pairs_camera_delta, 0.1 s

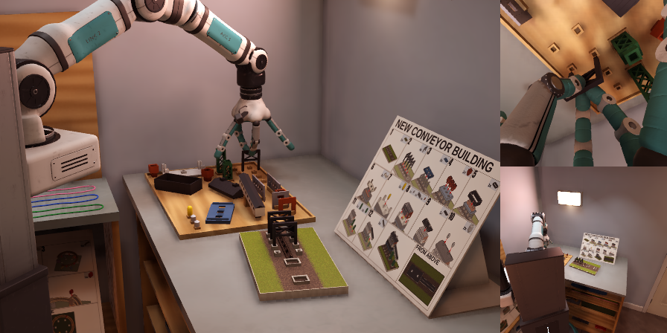R 2 -48 2033, 0 93 36, -30 -35 89, 5, tips 0 -10 147, 103 -33 137, 6 8 147, -7 8 148, -105 -34 136. Base. Camera 661, -2 -95 -30

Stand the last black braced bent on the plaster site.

position x=+3 y=-16 z=-35 rotation rx=-0.1 ry=+0.5 rz=+0.2 grip=-5 thumb thumb_x=+0 thumb_y=+5 thumb_z=-2 index index_x=-2 index_y=+0 index_z=+1 middle middle_x=-4 middle_y=-4 middle_z=-3 ring ring_x=+3 ring_y=-3 ring_z=-2 little little_x=-1 little_y=+0 little_z=-1 | base forward=+0 left=+0 turn_left=+0.0
